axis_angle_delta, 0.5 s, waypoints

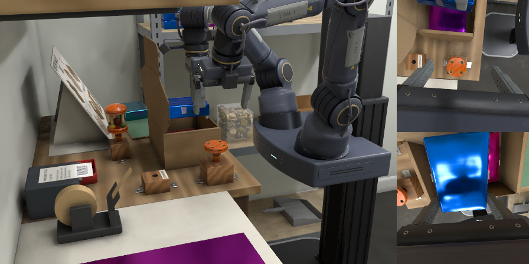R 443 111 163, 0 0 -100, -8 -100 0, 91. L 435 288 189, 0 -34 -94, -100 0 0, 110. Base. Camera 747 1219 479, -25 -91 -34, -96 27 -3

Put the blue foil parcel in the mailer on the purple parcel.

right position: 0.9 2.3 -0.3; rotation: -0.01 -0.01 1.00 4.6; gripper: 7.0
left position: -0.1 -0.1 0.0; rotation: 0.65 0.04 0.76 0.1
base: 0.0 0.0 0.0
